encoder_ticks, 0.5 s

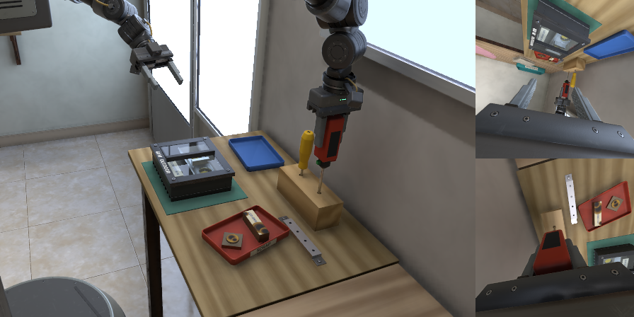R joints 90 51 -121 60 -61 15 32, 550 -572 216, 2 0 -100, -94 33 -2, 42. L joints 60 21 -93 89 -24 10 51, 463 -86 220, -9 -88 -47, 99 -10 0, 70. Torso joints 911. Base. Camera -219 -1026 658, 63 59 -50, 71 -70 6
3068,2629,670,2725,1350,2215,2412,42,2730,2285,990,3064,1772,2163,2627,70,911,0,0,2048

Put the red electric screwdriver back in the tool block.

2995,2602,678,2669,1404,2222,2406,32,2730,2286,990,3066,1772,2163,2626,70,911,0,0,2048
